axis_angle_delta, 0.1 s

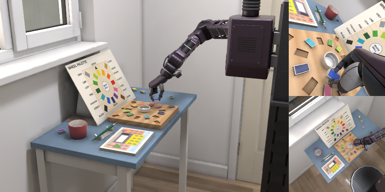R 462 -101 81, 0 -1 -100, 82 57 0, 7, tips 13 26 104, 14 54 105, 6 37 53, -9 35 47, -18 35 43. Base. Camera -98 1393 623, 36 -88 -31, -92 -38 -1

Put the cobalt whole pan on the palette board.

position: -1.9 5.4 -1.0; rotation: 0.05 0.02 1.00 11.0; gripper: 0.0; thumb: 0.1 1.0 -0.3; index: 0.1 -1.0 -0.3; middle: 0.0 0.0 0.0; ring: 0.0 0.0 0.0; little: 0.0 0.0 0.0
base: 0.0 0.0 0.0
